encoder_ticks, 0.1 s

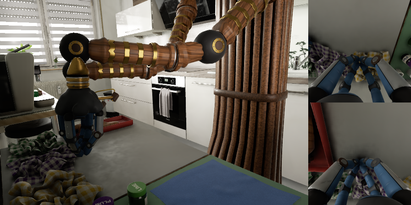R joints -32 39 49 66 -28 -89 -60, 794 -173 779, 7 -1 -100, 67 74 4, 4, tips 0 -11 179, 12 0 179, 0 12 179, -13 0 179. L joints -13 45 -5 53 2 -93 -28, 846 44 848, 7 -1 -100, -70 71 -6, 5, tips 0 12 179, 13 0 179, 0 -13 179, -13 0 180. Torso joints 433. Base. Camera 1007 630 1100, -58 -79 -22, -80 60 -5
1686,2490,2608,2801,1733,1036,1366,4,0,-11,179,12,0,179,0,12,179,-13,0,179,1900,2558,1990,2654,2074,986,1725,5,0,12,179,13,0,179,0,-13,179,-13,0,180,433,0,0,2048

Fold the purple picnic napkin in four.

1688,2490,2608,2797,1732,1038,1365,2,0,-11,179,12,-1,179,2,9,177,-12,0,179,1898,2560,1990,2650,2076,993,1722,4,0,11,179,12,0,179,0,-12,179,-12,0,179,433,0,0,2048
